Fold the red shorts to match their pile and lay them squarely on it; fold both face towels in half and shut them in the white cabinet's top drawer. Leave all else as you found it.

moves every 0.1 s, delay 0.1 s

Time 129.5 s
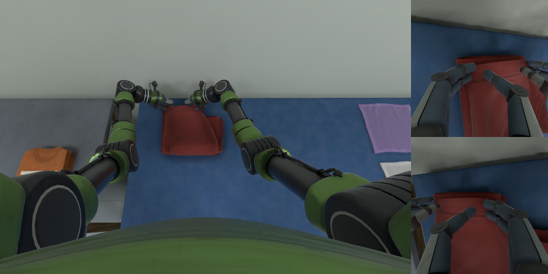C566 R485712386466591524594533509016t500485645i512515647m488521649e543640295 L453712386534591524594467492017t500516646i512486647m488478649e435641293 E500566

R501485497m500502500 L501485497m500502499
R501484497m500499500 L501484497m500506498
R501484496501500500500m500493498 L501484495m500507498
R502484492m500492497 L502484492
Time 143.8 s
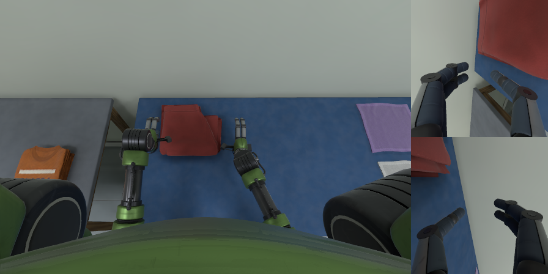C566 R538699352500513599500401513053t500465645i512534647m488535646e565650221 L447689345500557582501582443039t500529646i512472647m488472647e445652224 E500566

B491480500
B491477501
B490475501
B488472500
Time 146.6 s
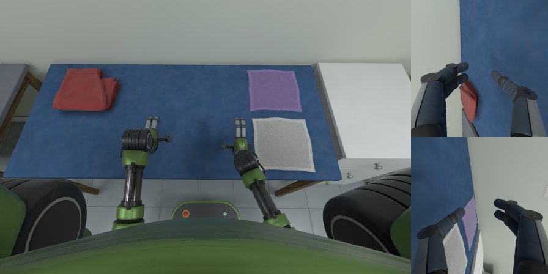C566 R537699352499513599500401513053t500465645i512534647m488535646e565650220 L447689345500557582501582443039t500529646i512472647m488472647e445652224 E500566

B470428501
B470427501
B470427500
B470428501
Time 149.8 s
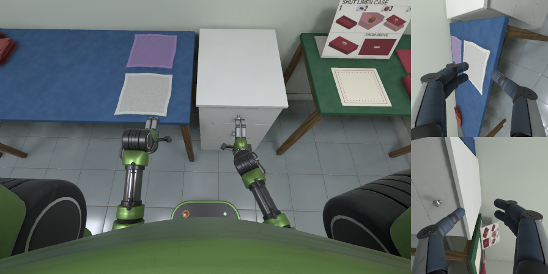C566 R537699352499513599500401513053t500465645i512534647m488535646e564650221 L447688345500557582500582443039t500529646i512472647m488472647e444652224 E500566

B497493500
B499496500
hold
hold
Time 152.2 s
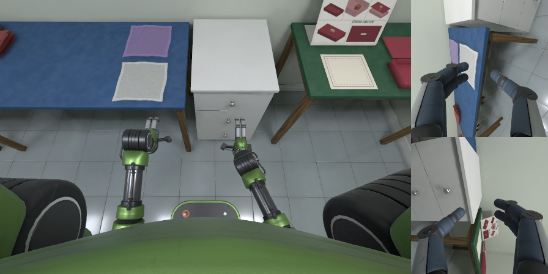C566 R537698353499513599500401513053t500465645i512534647m488535646e565650222 L447688345500557582501582443039t500529646i512472647m488472647e445652225 E500566

hold
hold
hold
hold
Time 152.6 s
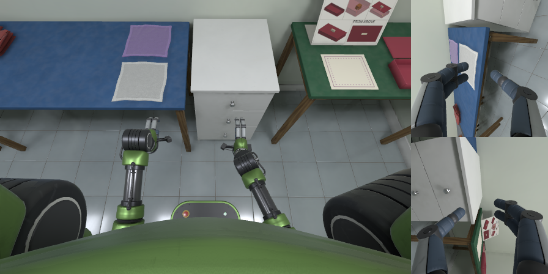C566 R537699352499513599500401513053t500465645i512534647m488535646e565650220 L447689345500557582501582443039t500529646i512472647m488472647e445652224 E500566

R500501499 L500501499
R500505500e500506500 L500505500e500506500
R500511500e500512500 L500511500e500512500
R500517500e500519500 L500518499e500519500
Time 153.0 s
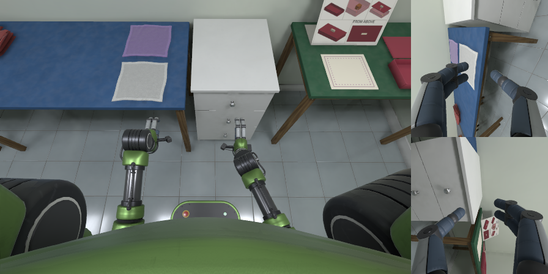C566 R537699352499513599500401513053t500465645i512534647m488535646e565650221 L447689345500557582501582443039t500529646i512472647m488472647e445651224 E500566

R500523499e500524500 L500523499e500524500
R500529499e500527501 L500529499e500527500
R500534499e500529502 L500534499e500528499
R500533500e500529501 L500533500e500528500
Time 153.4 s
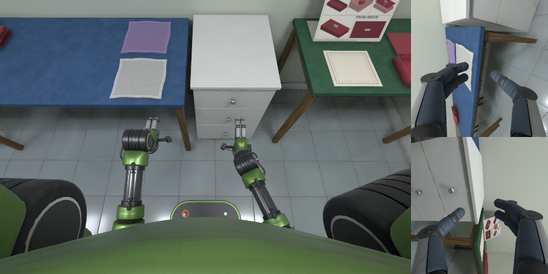C566 R537700352500513599500401513053t500465645i512534647m488535646e565650221 L447689345500557582501582443039t500529646i512472647m488472647e445652224 E500566

R500530500e500528501 L500530499e500528500
R500528500e500528500 L500528500e500528500
R500528499e500528500 L500528499e500528500
R500527499e500528500 L500527499e500528500
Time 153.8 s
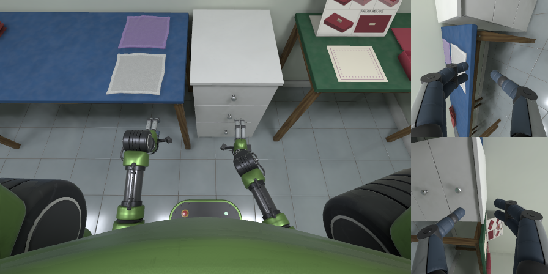C566 R537700352499513599500401513053t500465645i512534647m488535646e565649221 L447690345500557582501582443039t500529646i512472647m488472647e445651224 E500566

R500527499e500528500 L500527499e500528500
R500526499e500528500 L500526500e500528500
R500527499e500528500 L500527500e500528500
R500527499e500528500 L500526500e500528500
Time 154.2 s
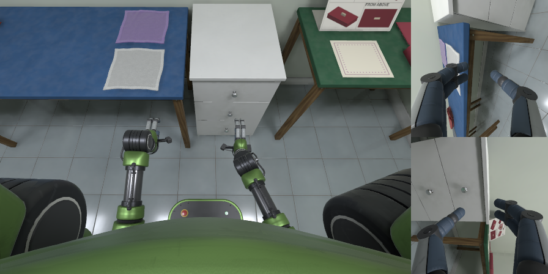C566 R537700352499513599500401513053t500465645i512534647m488535646e565651221 L447690345500557582501582443039t500529646i512472647m488472647e445652224 E500566

R500527499e500528500 L500527499e500528500
R500528500e500528500 L500528499e500528500
R500528500e500528500 L500528499e500528500
R500528500e500528500 L500528499e500528500
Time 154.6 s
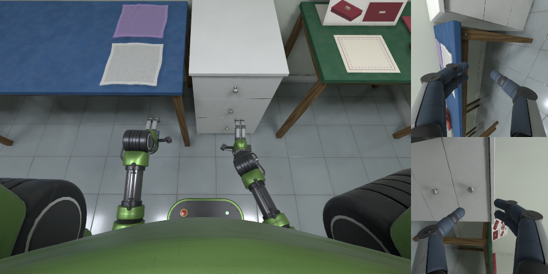C566 R537700352499513599500401513053t500465645i512534647m488535646e565651221 L447690345500557582501582443039t500529646i512472647m488472647e445652224 E500566

R500527499e500528500 L500527499e500528500
R500527499e500528500 L500527500e500528500
R500527499e500528500 L500528500e500528500
R500527500e500528500 L500527500e500528500
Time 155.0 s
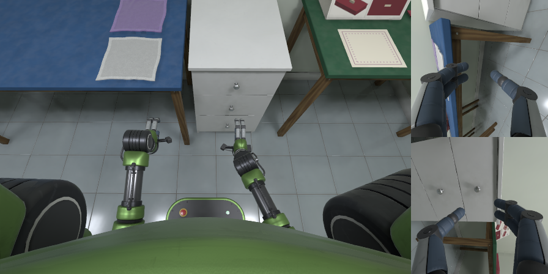C566 R537700352499513599500401513053t500465645i512534647m488535646e565651221 L447690345500557582501582443039t500529646i512472647m488472647e445652224 E500566

R500527500e500528500 L500527499e500528500
R500525500e500528500 L500525499e500528500
R500521499e501527498 L500522499e500528501
R500516499e501522498 L500516500e500523501
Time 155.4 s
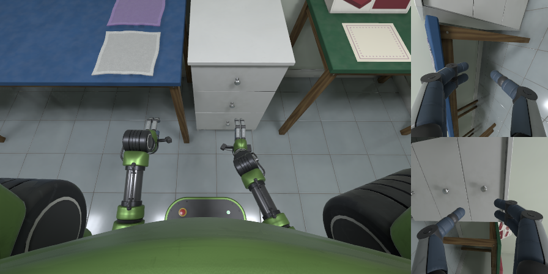C566 R537700352500513599500401513053t500465645i512534647m488535646e565651221 L447690345500557582501582443039t500529646i512472647m488472647e445652224 E500566

L500509500
hold
hold
hold
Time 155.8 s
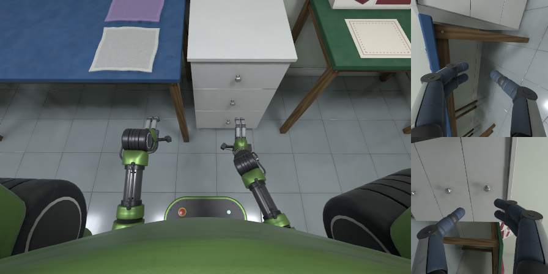C566 R537698352499513599500401513053t500465645i512534647m488535646e565650221 L447688345500557582501582443039t500529646i512472647m488472647e445652224 E500566

R501501505
R501500512501500500500
R502500519
R502500525
R502501529501500500500
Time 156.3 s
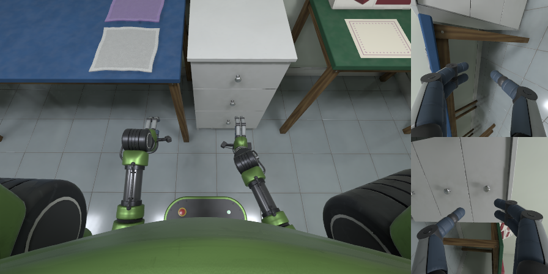C566 R538699355499513599500401513053t500465645i512534647m488535646e564651223 L447689345500557582501582443039t500529646i512472647m488472647e445652224 E500566

R503501533502500500500
R503500537
R503500539502500500500
R503500542502500500500
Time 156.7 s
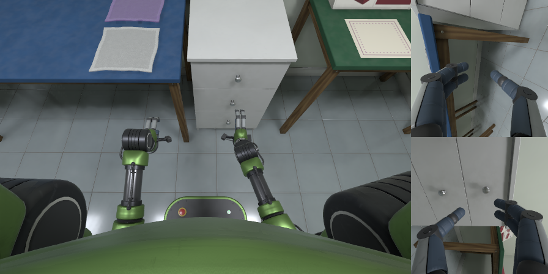C566 R538699365499511599500401511053t500465645i512534647m488535646e560653231 L447689345500557582501582443039t500529646i512472647m488472647e445652224 E500566

R504500543502500500500
R504500544502500500500
R504500544502500500500
R504500543502501500500
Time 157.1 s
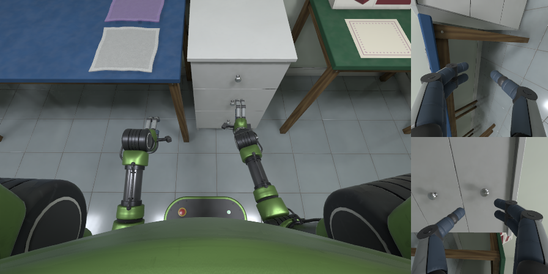C566 R540699381499508600500400508053t500465645i512534647m488535646e556655247 L447689345500557582501582443039t500529646i512472647m488472647e445652224 E500566

R504500542502501500500
R503499540502500500500
R503499537502500500500
R503499534502500500500
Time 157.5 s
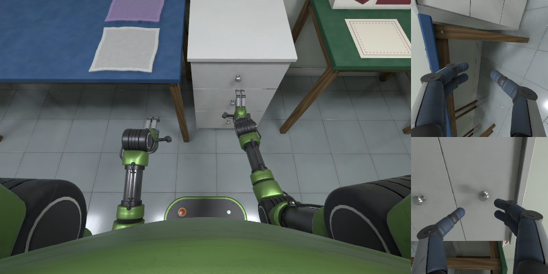C566 R541699393500506600500400506053t500465645i512534647m488535646e554654256 L447689345500557582501582443039t500529646i512472647m488472647e445652224 E500566

R502500530
R502500526501500500500
R502499521501500500500
R502499513
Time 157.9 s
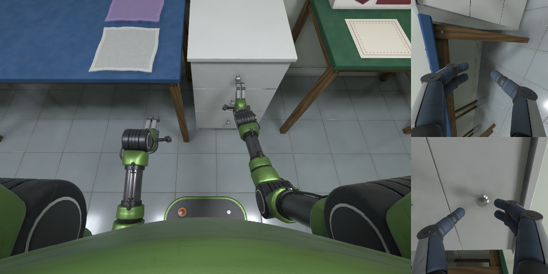C566 R541699405500504600500400504053t500465645i512534647m488535646e553652269 L447689345500557582501582443039t500529646i512472647m488472647e445652223 E500566

R501499506
hold
hold
hold
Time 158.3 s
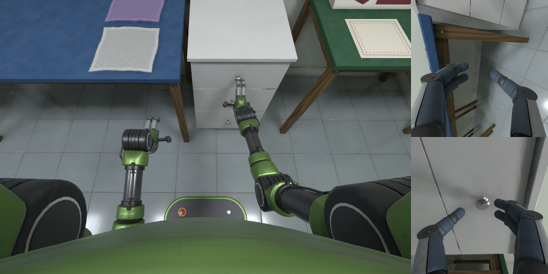C566 R542699407500503600500400503053t500465645i512534647m488535646e553652271 L447689345500557582501582443039t500529646i512472647m488472647e445652223 E500566

R500499503
R499498507
R499498511501500500500
R499497514
R499497516
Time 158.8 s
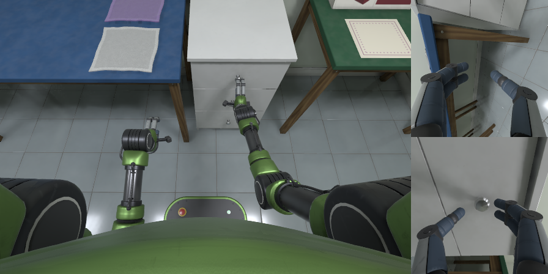C566 R541699410500503600500400503053t500465645i512534647m488535646e552651274 L447689345500557582501582443039t500529646i512472647m488472647e445652223 E500566

R500497516501500500500
R500497515
R500498512
hold
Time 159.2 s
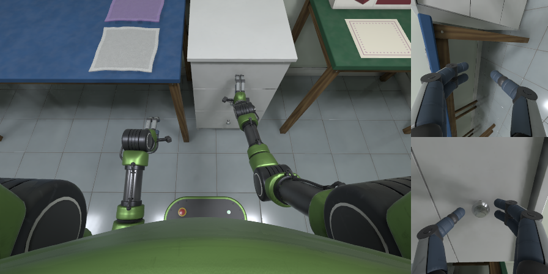C566 R541698414500502600500400502053t500465645i512534647m488535646e552649278 L447689345500557582501582443039t500529646i512472647m488472647e445652223 E500566

hold
hold
R500498500
hold
hold
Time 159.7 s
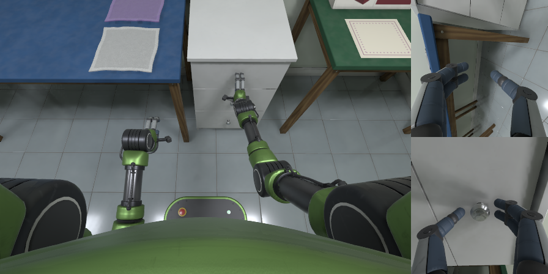C566 R541698416500502600500400502053t500465645i512534647m488535646e552648281 L447689345500557582501582443039t500529646i512472647m488472647e445652223 E500566

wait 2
R500499501
R500500502
R500500504
R500500504
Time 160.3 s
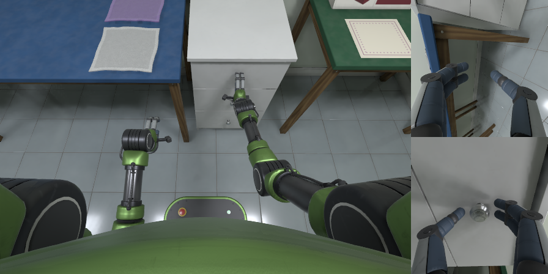C566 R541698417500502600500400502053t500465645i512534647m488535646e551648281 L447689345500557582501582443039t500529646i512472647m488472647e445652223 E500566

R500499504
R500499503
R500499504
R500499504
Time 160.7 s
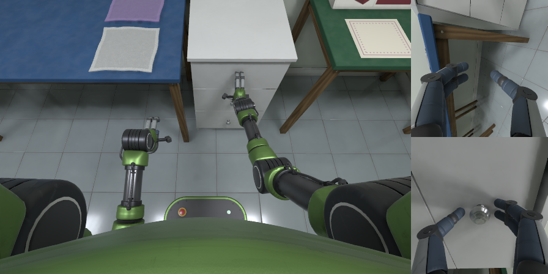C566 R541698418500502600500400502053t500465645i512534647m488535646e551647283 L447689345500557582501582443039t500529646i512472647m488472647e445652223 E500566

R500499505
R500499499
hold
hold
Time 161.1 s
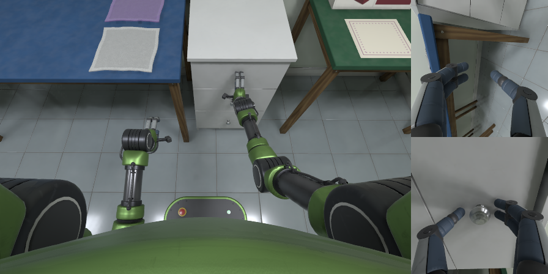C566 R541698419500502600500400502053t500465645i512534646m488535646e551647284 L447689345500557582501582443039t500529646i512472647m488472647e445652224 E500566

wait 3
R500499499
R500499498
hold
hold
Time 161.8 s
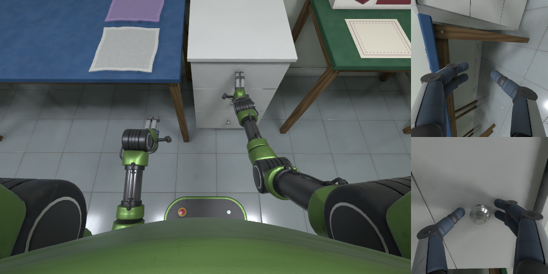C566 R541698418500502600500400502053t500465645i512534647m488535646e551647283 L447689345500557582501582443039t500529646i512472647m488472647e445652223 E500566

hold
Rt500504500i500496500m500496500
Rt500505500i500495500m500495500
Ri500495500
Rt500505500i500495500m500495500
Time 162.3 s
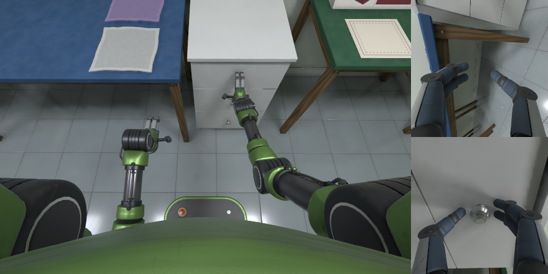C566 R541698418500502600500400502046t500468645i512531647m488532646e551647282 L447689345500557582501582443039t500529646i512472647m488472647e445652223 E500566

Rt500505500i500495500m500495500
Ri500495500
Rt500504500i500495500m500496500
Rt500504500i500495500m500496500
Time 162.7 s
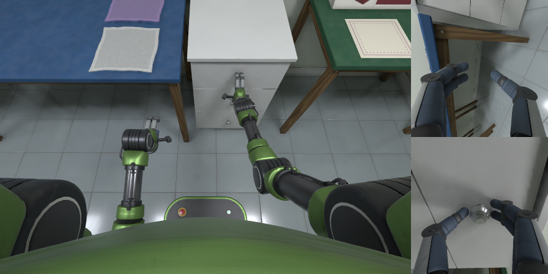C566 R541698418500502600500400502037t500473645i512527647m488527646e551648282 L447689345500557582501582443039t500529646i512472647m488472647e445652223 E500566

Rt500504500i500495500m500496500
Rt500504500i500495500m500496500
Rt500504500i500495500m500496500
Rt500504500i500495500m500496500
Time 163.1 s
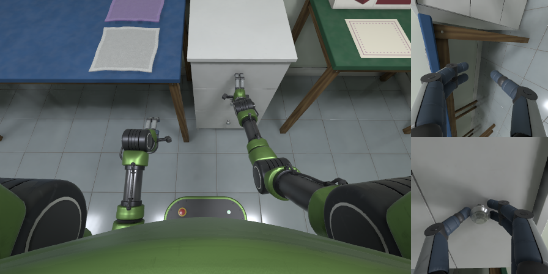C566 R541698418500502600500400502028t500477645i512521647m488523646e551648282 L447689345500557582501582443039t500529646i512472647m488472647e445652223 E500566

Rt500499500i500495500m500496500
Ri500495500m500496500
Ri500494500m500496500
Ri500494500m500496500
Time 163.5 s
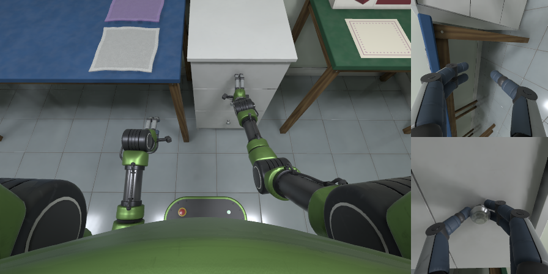C566 R541698418500502600500400502023t500477645i512515647m488518646e551647283 L447689345500557582501582443039t500529646i512472647m488472647e445652223 E500566

Rt500501500i500498499m500499500
Rt500512496i500491496m500492497
Rt500523491i500484492m500485494
Rt500528486i500478489m500478490
Rm500480491
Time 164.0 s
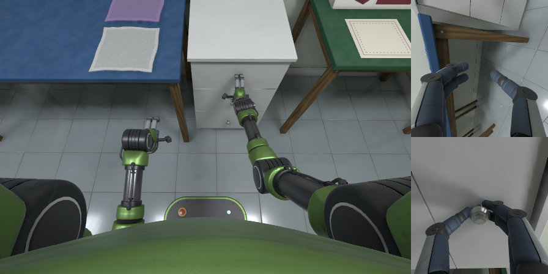C566 R541698418500502600500400502015t500481644i512511646m488515646e551647283 L447689345500558582501582442039t500529646i512472647m488472647e445652223 E500566

Rt500524488i500480490m500480491
Ri500481491
Rt500523489m500482492
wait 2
R500498495
R500498493
R500498490
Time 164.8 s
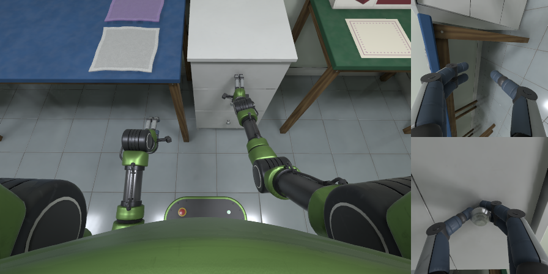C566 R541698418500502600500400502011t500483643i512509645m488513644e551647282 L447689344500558582501582442039t500529646i512472647m488472647e445652223 E500566

R501498488
R501498486
R501498485
R500498483
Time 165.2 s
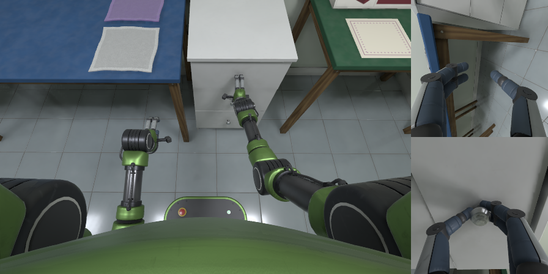C566 R541698416500503600500400503012t500482643i512509645m488513645e551648280 L447689344500558582501582442039t500529646i512472647m488472647e445652222 E500566

R500498483
R500498485
R501498487
R501498490
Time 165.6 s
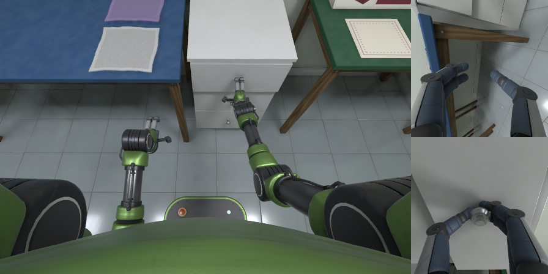C566 R541698413500502600500400502011t500482643i512508644m488512644e552650277 L447689345500557582501582443039t500529646i512472647m488472647e445652223 E500566

R501498491
R501498491
R501498490
R501498490
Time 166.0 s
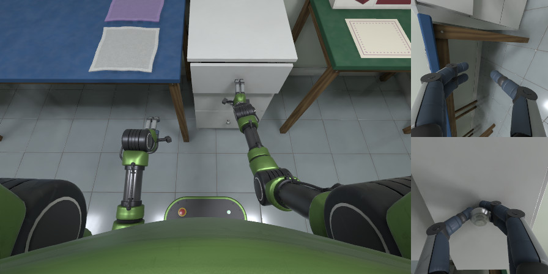C566 R541698410500503600500400503010t500482643i512508644m488512644e552651274 L447689345500557582501582443039t500529646i512472647m488472647e445652223 E500566

R501498490
R501498492
hold
hold
